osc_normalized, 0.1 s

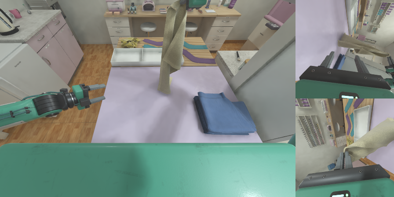R 672 -138 1362, 84 13 -53, -53 -8 -85, 5. L 449 232 1058, 59 -70 -39, 29 -27 92, 68. Base. Head 0 56. Camera 125 1 1487, 55 0 -83, 0 -100 0

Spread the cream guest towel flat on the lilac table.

[-0.002, -0.002, 0.003, 0.000, 0.000, 0.000, 0.87, 0.000, 0.000, 0.000, 0.000, 0.000, 0.000, -0.24, 0.000, 0.000, 0.000, 0.000, 0.000]
